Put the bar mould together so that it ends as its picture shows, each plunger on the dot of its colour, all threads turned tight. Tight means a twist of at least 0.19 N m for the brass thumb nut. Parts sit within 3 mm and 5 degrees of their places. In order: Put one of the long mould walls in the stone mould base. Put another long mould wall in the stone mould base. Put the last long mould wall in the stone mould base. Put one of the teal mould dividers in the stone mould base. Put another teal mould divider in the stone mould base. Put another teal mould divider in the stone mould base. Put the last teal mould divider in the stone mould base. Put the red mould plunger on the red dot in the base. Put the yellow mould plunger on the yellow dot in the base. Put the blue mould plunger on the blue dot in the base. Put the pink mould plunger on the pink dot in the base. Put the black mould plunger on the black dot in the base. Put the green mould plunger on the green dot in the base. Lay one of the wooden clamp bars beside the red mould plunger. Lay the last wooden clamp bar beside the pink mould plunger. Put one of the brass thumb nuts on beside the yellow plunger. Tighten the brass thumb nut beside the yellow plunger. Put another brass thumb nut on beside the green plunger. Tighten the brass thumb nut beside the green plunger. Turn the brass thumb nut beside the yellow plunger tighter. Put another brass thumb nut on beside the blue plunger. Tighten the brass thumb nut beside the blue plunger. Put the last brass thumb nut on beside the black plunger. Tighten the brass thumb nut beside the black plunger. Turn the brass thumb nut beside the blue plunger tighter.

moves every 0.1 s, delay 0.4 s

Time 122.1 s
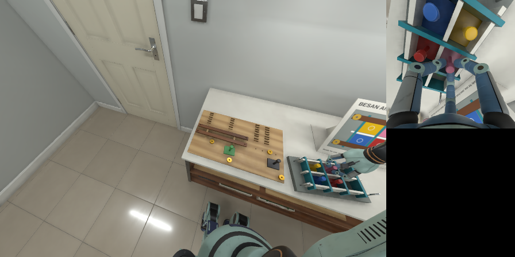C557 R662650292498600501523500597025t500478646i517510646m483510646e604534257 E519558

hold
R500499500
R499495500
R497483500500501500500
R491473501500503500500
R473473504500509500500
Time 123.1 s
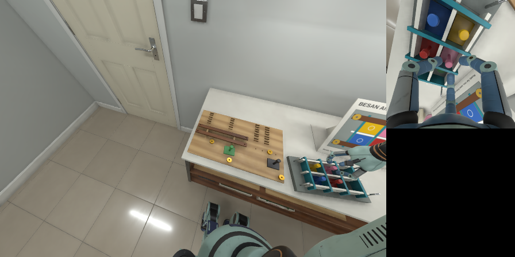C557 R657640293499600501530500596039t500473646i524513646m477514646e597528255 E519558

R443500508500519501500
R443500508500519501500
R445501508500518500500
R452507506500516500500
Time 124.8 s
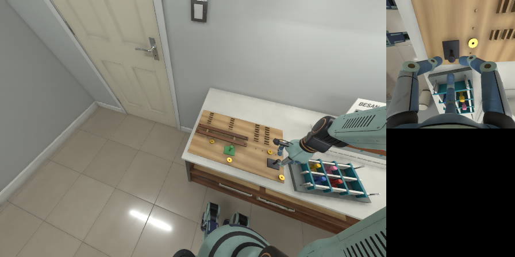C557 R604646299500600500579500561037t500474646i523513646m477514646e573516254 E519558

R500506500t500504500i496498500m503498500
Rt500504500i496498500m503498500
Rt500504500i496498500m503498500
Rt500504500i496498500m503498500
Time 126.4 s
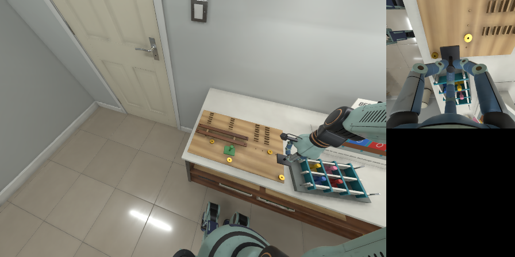C557 R610630298501600501578499562012t500487646i511507646m487507645e569511245 E519558

R563500477499496499500
R563501477500496499500
R562502478500497499500
R563503477499497499500
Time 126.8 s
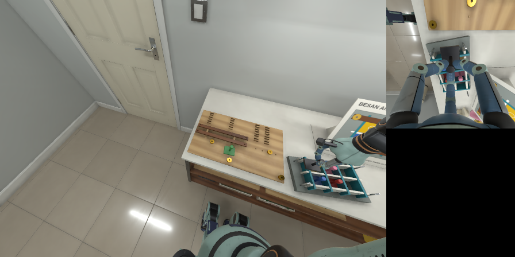C557 R635626289499600500575500566011t500487646i511507646m487507645e579514246 E519558

R561506478499496499500
R546516483
R530525488500498498500
R515525495
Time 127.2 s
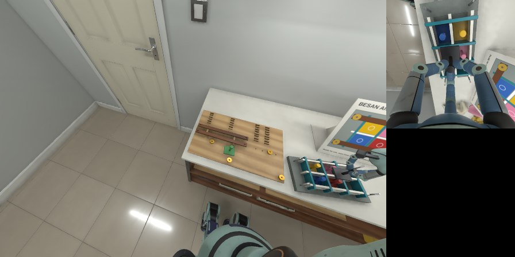C557 R662626280499600500571500570011t500487646i511507646m487507645e594522247 E519558

R505519499
R501511500t500519489i476485482m523487484
Rt500515492i481488487m518489488
hold
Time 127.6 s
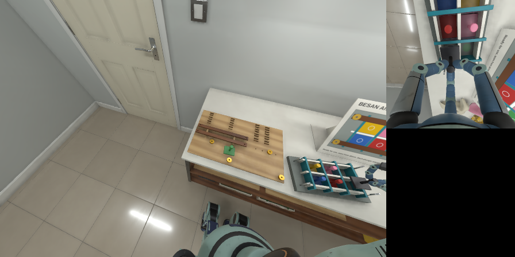C557 R676635275500600500569500573011t500487646i511507646m487507645e606530247 E519558

hold
hold
R500502500500500501500
R500503499501501502500
R501504499502501502500
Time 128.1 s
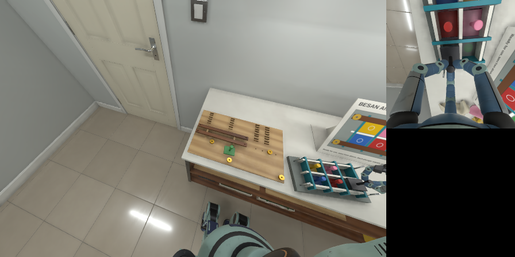C557 R677638275501600500569499573012t500487646i511507646m487507645e607531248 E519558

R501504499502501502500
R501504500
R500504500
R500505500
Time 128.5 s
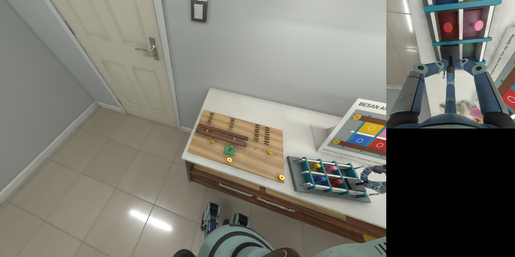C557 R677639275499600501569500572012t500487646i511507646m487507645e608532247 E519558

R500506500
R500505500
hold
hold
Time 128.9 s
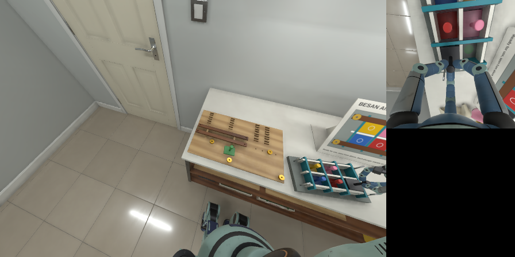C557 R677641275498600502570500572012t500487646i511507646m487507645e609533248 E519558

hold
R500507500
R500514500
R500517500
R500516500
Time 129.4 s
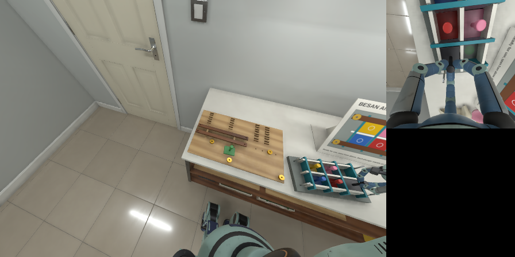C557 R677642275498600502570500572012t500487646i511507646m487507645e610533248 E519558

R500512500
R500507500
hold
Rt500518490i478486485m520488486
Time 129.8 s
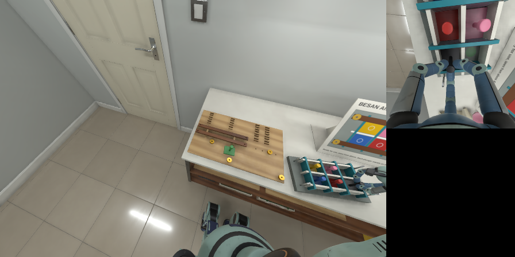C557 R677648275498600502570500572012t500487646i511507646m487507645e612536249 E519558

Rt500520489i476484483m523486484
Rt500522487i474483480m525485482
R500502500
R500495500
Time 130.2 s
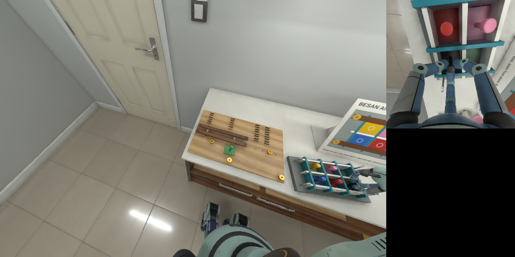C557 R677649275498600502570500572011t500487646i511507646m487507645e612537249 E519558

R500486500
R500479500t500519489i476485483m522487485
R500477499t500515492i481488488m518489489
R500482499501499501500
R500487500
R501493500501500501500
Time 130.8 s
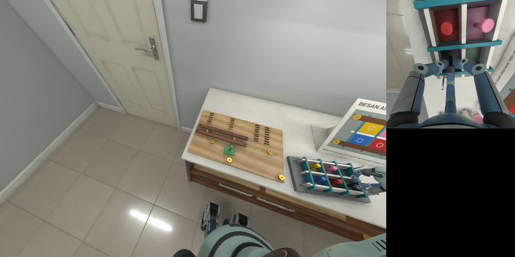C557 R677646275498600502570500572011t500487646i511507646m487507645e610534248 E519558

hold
hold
hold
hold
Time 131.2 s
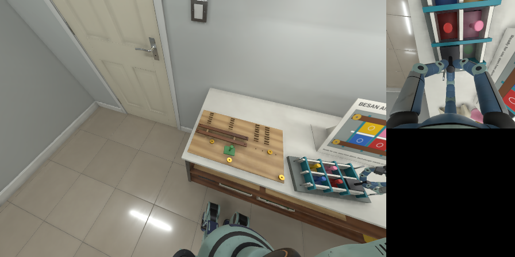C557 R677639275497600503569500572012t500487646i512507646m487507645e609532247 E519558

R500500501499501500500
R500501502
R500502501499501501500
R500503500
R500505500
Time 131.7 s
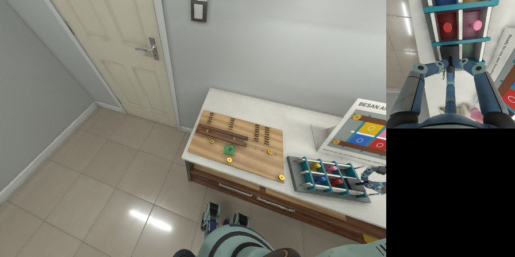C557 R677638275496600504569500572012t500487646i512507646m487507645e609532247 E519558

R500507500
R500505500
hold
hold
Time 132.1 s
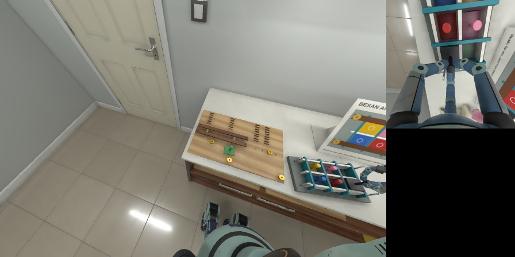C557 R677639275496600502570501571012t500487646i512507646m487507645e610534248 E519558

R500507500
R500514500
R500517500
R500516500
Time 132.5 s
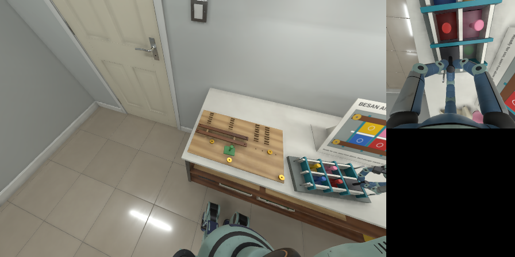C557 R677641275496600502570501571012t500487646i512507646m487507645e610534248 E519558

R500512500
R499507500
R500503500
Rt500517491i479487486m519488487
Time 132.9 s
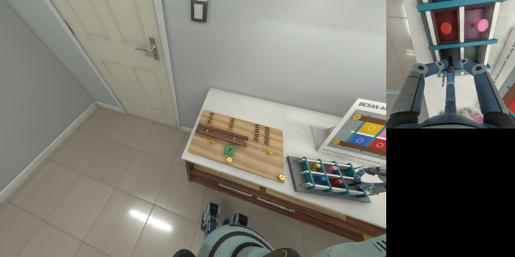C557 R677647275495600502570501571012t500487646i512507646m487507645e612537249 E519558

R500501500t500519489i477485483m521487485
Rt500521488i474484481m524485483
Rt500517491i479487486m519488487
Rt500506497i493495496m507496496
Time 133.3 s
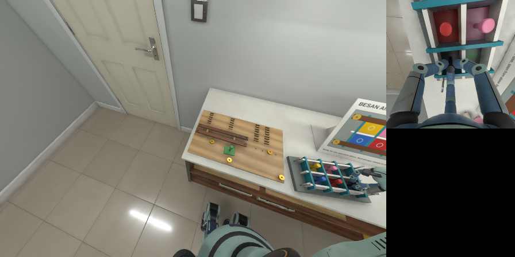C557 R677649275496600502570501571011t500487646i511507646m487507645e613537249 E519558

Rt500499500i501501500m499501500
Rt500497500i503502500m497502500
Rt500495500i504502500m496502500
Rt500487500i512507500m489506501
Ri510506500m491505501
Rt500493500i507504500m494503501
Ri502501500
hold
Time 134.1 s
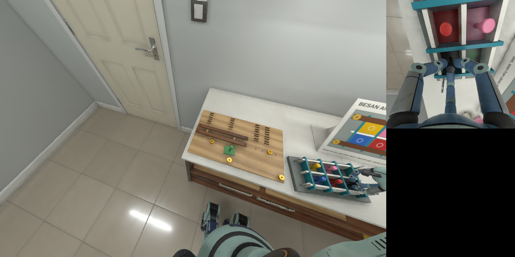C557 R677650275496600502570501571021t500482646i515509646m484509645e613538249 E519558

hold
R500499500
R500495500
R497484501
R491474503
R473473510500499499500
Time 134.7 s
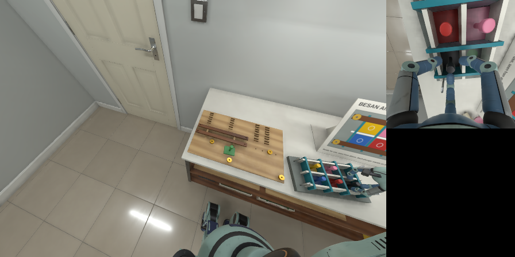C557 R677649275496600502570501571039t500472646i524514646m476513647e613537249 E519558

R455478517500498499500
R443486521500497500500
R440495521499497500500
R439500522499497500500
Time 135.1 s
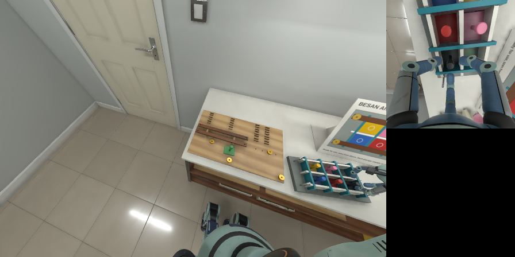C557 R674642276496600503570501571039t500472646i524514646m476513647e606531248 E519558

R439500522500497500500
R438500522500497501500
R439500522500497501500
R439500522500496501500
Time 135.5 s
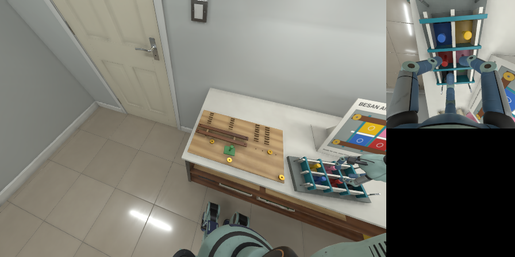C557 R650637284498600502567500574039t500472646i524514646m476513647e590521249 E519558

R439500522500496500500
R439500522500497500500
R439500522500497501500
R438500523500497501500
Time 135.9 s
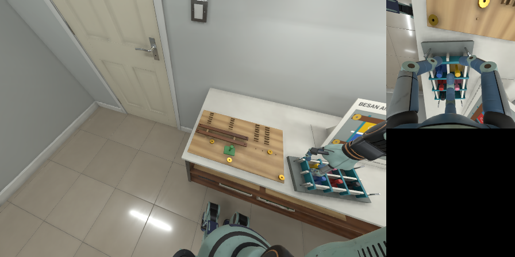C557 R623637293498600501564500577039t500472646i524514646m476513647e576515249 E519558

R438500523501497501500
R437500523500497501500
R439500522500497501500
R437501523500497501500
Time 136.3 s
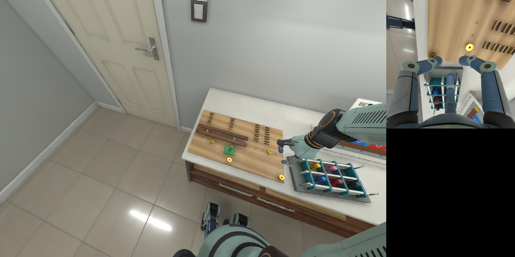C557 R597637302499600500560500580039t500472646i524514646m476513647e566512249 E519558

R440502522500497501500
R449508519500497501500
R462514515
R480517508500499501500
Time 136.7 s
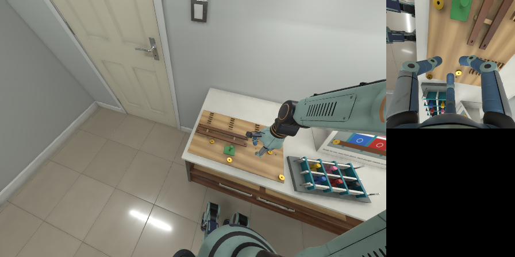C557 R570637311500600500556500583039t500472646i524514646m476513647e559513252 E519558

R493516503
R499510501
hold
hold
